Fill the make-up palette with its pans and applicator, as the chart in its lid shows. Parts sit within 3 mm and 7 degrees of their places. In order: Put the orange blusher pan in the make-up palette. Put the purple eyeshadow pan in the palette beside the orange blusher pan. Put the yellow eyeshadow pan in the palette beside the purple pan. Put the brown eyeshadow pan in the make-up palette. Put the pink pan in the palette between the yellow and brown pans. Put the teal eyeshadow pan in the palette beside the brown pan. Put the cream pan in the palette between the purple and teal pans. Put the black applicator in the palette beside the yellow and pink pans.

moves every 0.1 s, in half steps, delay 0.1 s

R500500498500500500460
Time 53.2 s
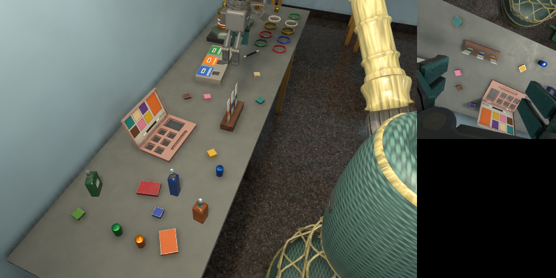C548 R522622451499600500470500405112e626585508

R495504486500504500460
R488510469500508498460
R477520445502514498467
R468528422502520500500e450462469
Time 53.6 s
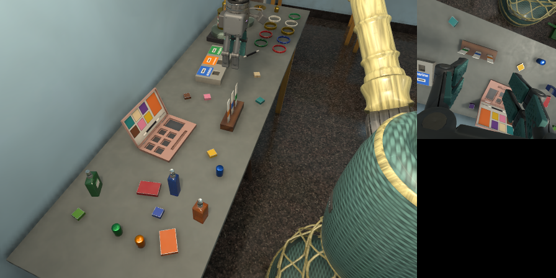C548 R520624444500600500464500407054e622581505

R465532408500522500500e440460461
R465534404500524500500e438458455
R463536404500526502500e435456449
R461534404498526502500e435458445
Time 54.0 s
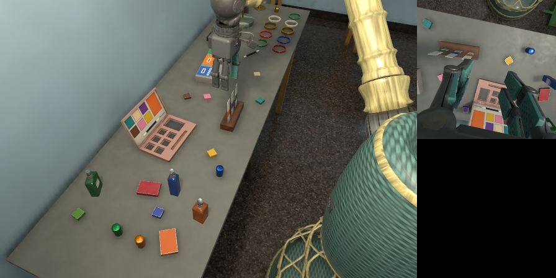C548 R512631424500600501448501414054e608572495

R463534404498524500500e433460443
R463536404498524500500e431464440
R461534404498524502500e432466435
R463534404500524502500e432468432
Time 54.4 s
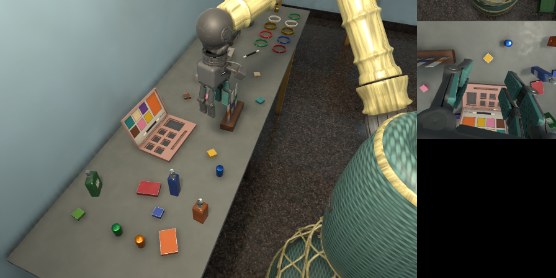C548 R505638407501600500436501424054e597565485

R463534404500526502500e430470426
R461534404498526502500e432474424
R461534406498524502500e436478421
R463534404498524502500e436482417
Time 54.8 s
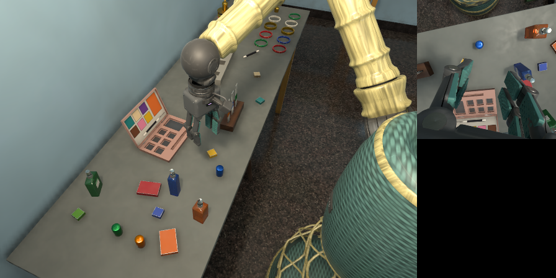C548 R496646384500600501421501439054e578558464

R463534404498524502500e435486413
R461534404500526502500e437490411
R461534404500526502500e439494409
R461536404498524502500e443498409
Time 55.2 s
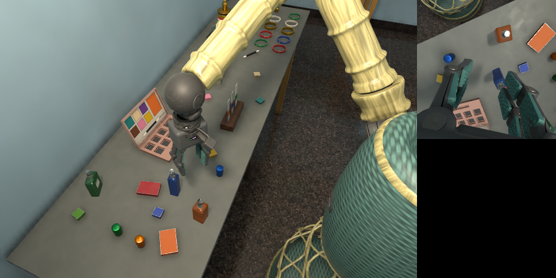C548 R487654363500600501411501454054e564555445

R463538406498524502500e445502409
R463542408498524502500e447508409
R465552412498522502500e447514409
R468562418500522500500e447522413
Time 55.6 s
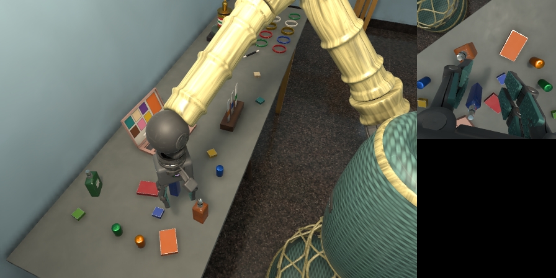C548 R480664344500600501404500470054e552557425

R472568431500518500500e452526424
R477572447498514502500e459528440
R486564467498508502500e468524460
R493548482498504502500e479518477
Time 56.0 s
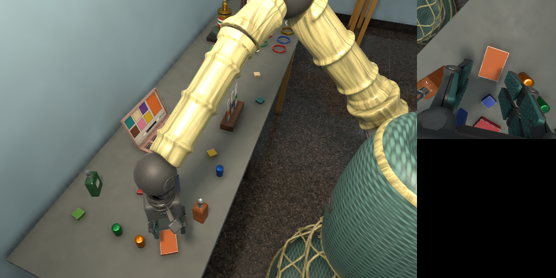C548 R475678332501600501402501481054e543563411

R498526494e489510491
R500510500e498502498
hold
hold
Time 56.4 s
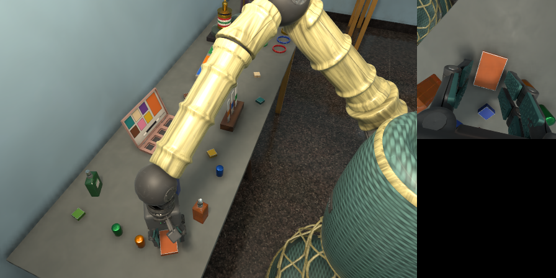C548 R475682331500600500402500482054e542564410

R500502498
R498514496
R496526492
R496530492
R498526496e488514495
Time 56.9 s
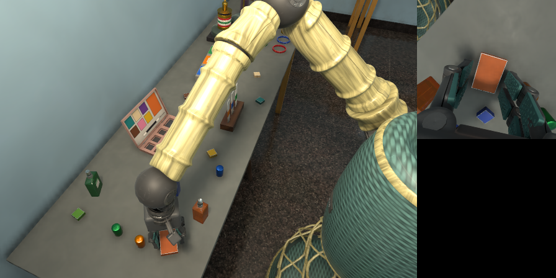C548 R474685330500600500402500481054e541565408

R500516500e490510499
R500508500e496504500
Re498500498
hold
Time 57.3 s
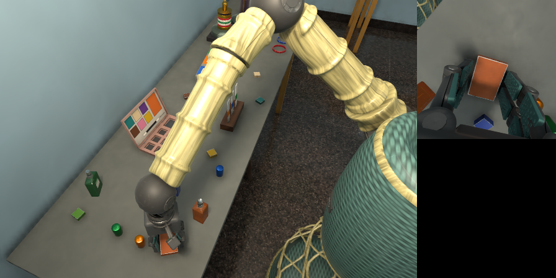C548 R474689330500600500402500482054e539567408

R500500500500500500487
hold
hold
hold
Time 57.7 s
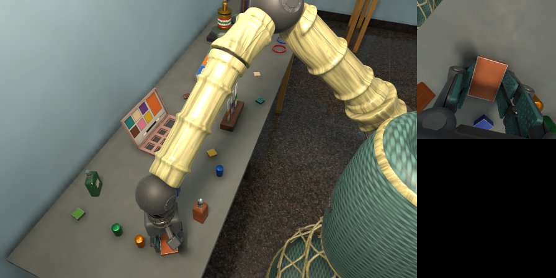C548 R474689330500600500402500482046e538567408

R500488500
R500466500500500500495
R490444509500498500500e515486517
R473432521500492500500e512494531
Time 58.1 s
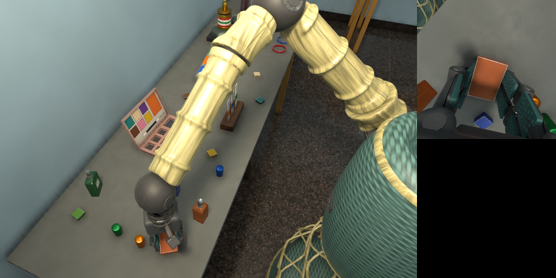C548 R474684330500600500402500481045e541565409

R452442543500486500500e502506544
R439468565500482500500e491522553
R436486582500478500500e485530561
R443494591500476500500e489530565
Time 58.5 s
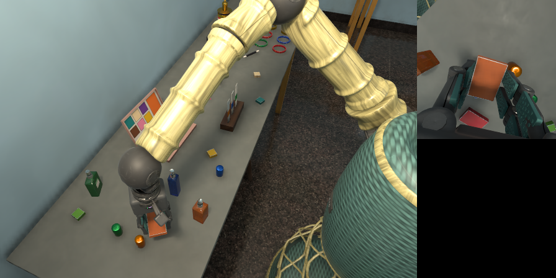C548 R463674341500600500404500470045e540568421

R453494599500476500500e498526568
R465494602502476500500e506522572
R475496603502476500500e512520573
R486498607500476500500e518516577
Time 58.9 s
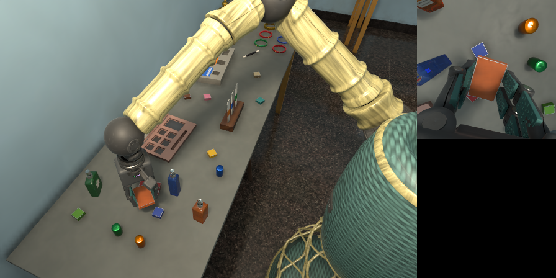C548 R455673359500600500410500456045e540573432

R496500606500478500500e524514579
R502500608500478500500e528514579
R508502608502476500500e532516578
R514502607502476500500e536516578
